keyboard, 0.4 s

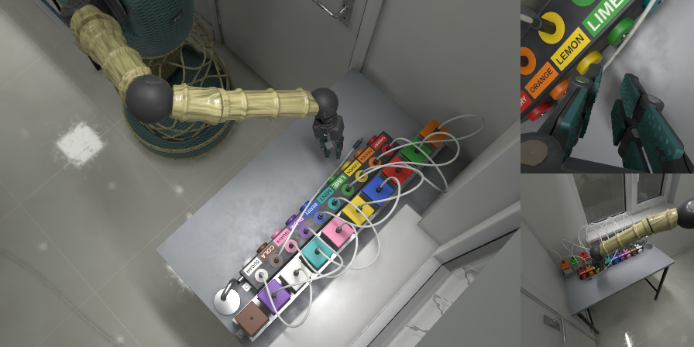R 195 1513 583, 23 95 -22, -93 28 24, 22. Base. Camera 1630, -2 95 32, 100 2 0

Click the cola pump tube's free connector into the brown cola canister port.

> d59 f29 w42 i7 e21
